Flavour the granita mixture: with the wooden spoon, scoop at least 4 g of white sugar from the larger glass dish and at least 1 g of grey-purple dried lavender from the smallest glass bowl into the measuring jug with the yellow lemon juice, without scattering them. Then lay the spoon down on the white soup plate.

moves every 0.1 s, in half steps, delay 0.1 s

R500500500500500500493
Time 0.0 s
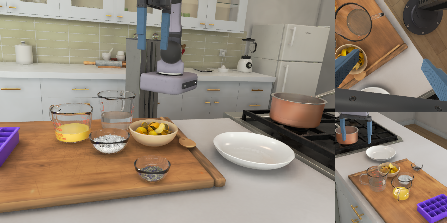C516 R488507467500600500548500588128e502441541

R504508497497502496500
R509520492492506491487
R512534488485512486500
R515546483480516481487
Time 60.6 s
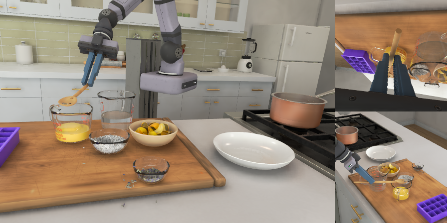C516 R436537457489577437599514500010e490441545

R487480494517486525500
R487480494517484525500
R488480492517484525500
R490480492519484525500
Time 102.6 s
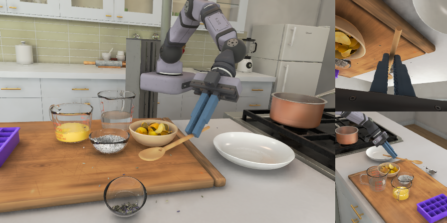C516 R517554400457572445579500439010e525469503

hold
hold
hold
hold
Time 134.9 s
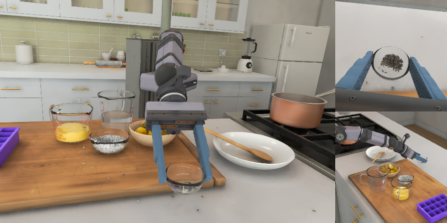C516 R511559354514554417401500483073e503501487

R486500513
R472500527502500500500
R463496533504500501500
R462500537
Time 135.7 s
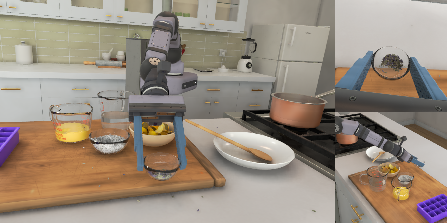C516 R499559365514556418401500483073e498486491

R478506522
R486510515
R493514507500500502500
R496514503
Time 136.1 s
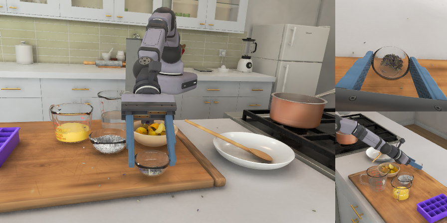C516 R495560370514557419401501484073e495482493

R500514502
R500510500500500500511
R500506500
hold
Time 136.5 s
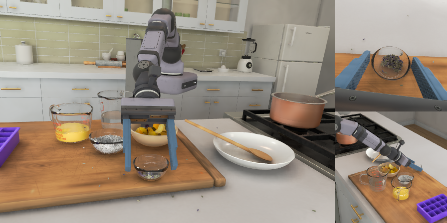C516 R495563370513557419401500484084e495483492

hold
R500500500500500500523
hold
hold
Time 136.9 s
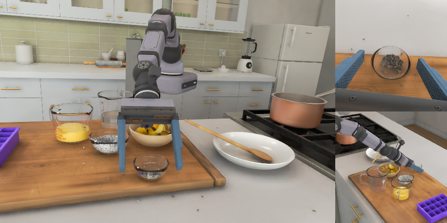C516 R495563370514557419401500484107e495484492

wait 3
R501480504
R499456506500500500510
R498434513
R495428519500500500516
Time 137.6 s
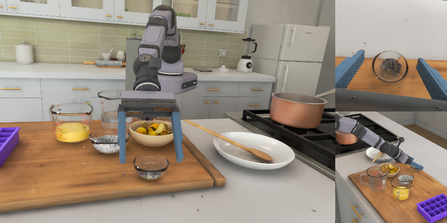C516 R495556371513557419401500484117e495480494

R496424523
R496426523500500500504
R498436521
R499452516
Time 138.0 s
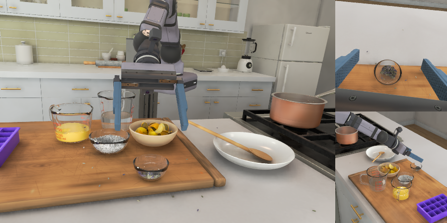C516 R494540376513557419401500484127e496469500

R499474508
hold
R500500500
hold
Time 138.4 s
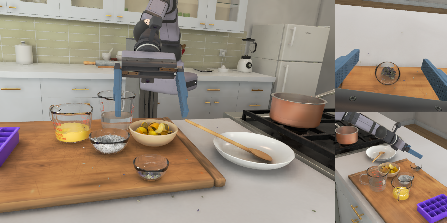C516 R494535377513557419401500484127e496465504

R500498500500498500497
R504498501499492504500
R509498505498486511495
R514498508497480517500
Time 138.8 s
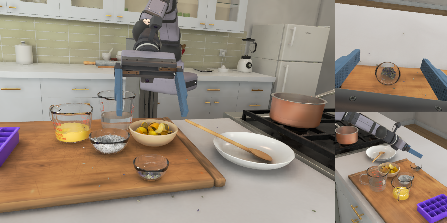C516 R494535378515557419402497480119e496465504

R514498512495476519494
R514500512494472521500
R516500511494472521494
R517500513494472521500
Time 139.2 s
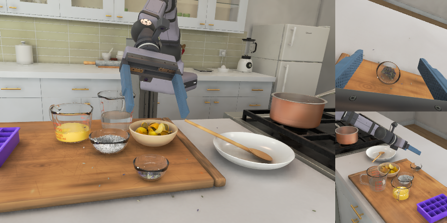C516 R498535380522557421409482462107e495464505

R517500513492472524494
R517500513492472522500
R517502513492472522494
R517502513492470522500
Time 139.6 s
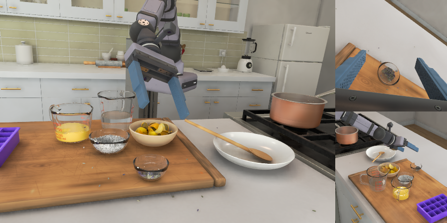C516 R501535383529556422424464446095e495463506

R517500513490470522495
R517502513490472522500
R515502516490472522494
R515502516490472522500
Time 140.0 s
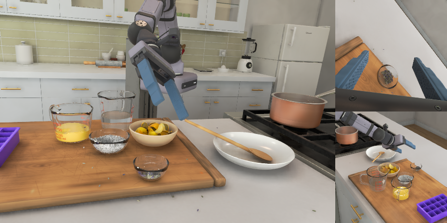C516 R505535386535556425444448435084e494463506

R515504516489472520494
R517504515489472520500
R517504515488472522494
R517502517488472522500
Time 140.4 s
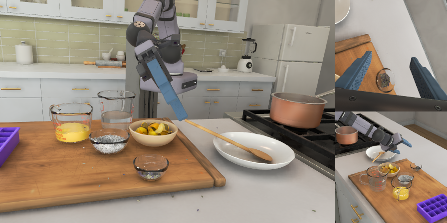C516 R508536389542556428468435431072e493462506

R517504517487472521494
R515506518487472521500
R516506520487472521495
R516504520487472521500
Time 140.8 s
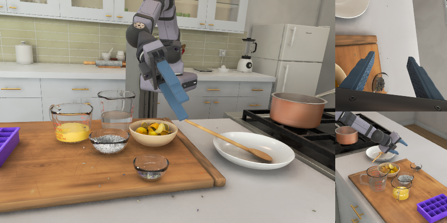C516 R512537393547556432494425434061e493462507

R518504519487472521494
R517504517487472521500
R518504519487472521494
R518504519487472521500
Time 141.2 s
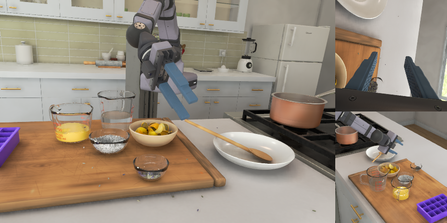C516 R515537397552558437520420443049e493461507

R518506521487472519494
R516504522487472519500
R514504520487472521494
R516504520485472521500
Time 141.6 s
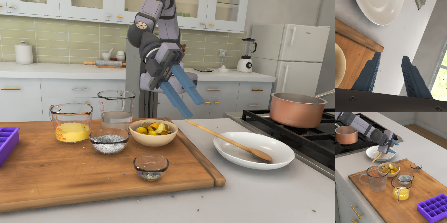C516 R519538402556560442542420458037e494461508

R516506520485472519496
R516508522487472519500
R516506522487472519500
R516506522485472519500
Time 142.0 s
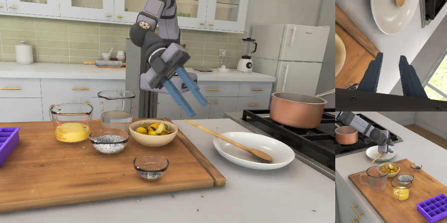C516 R522540406558562448561424478033e495460509

R516506522485472521500
R514506522487472521500
R514506520487472519500
R514508520485472519500
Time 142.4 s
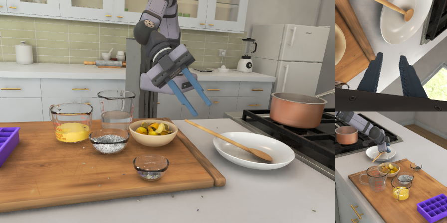C516 R526541411559566454574433500033e496459510

R514506520485472519500
R514506520487472519500
R514506520487472519500
R514508520485472519500
